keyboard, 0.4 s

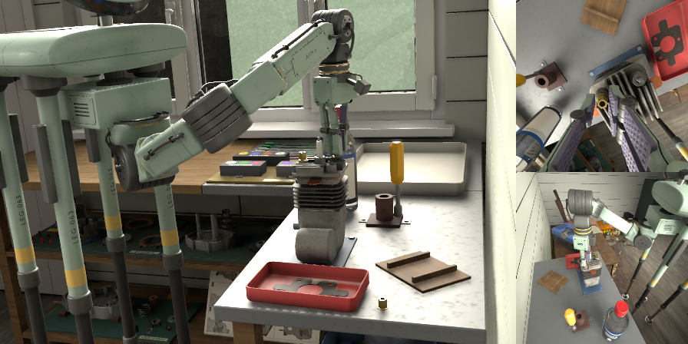R 147 301 1299, 0 100 0, -73 0 -68, 20. Base. Camera 536, -2 26 97, 100 8 0

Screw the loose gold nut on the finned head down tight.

> d1 f1 w3 q46
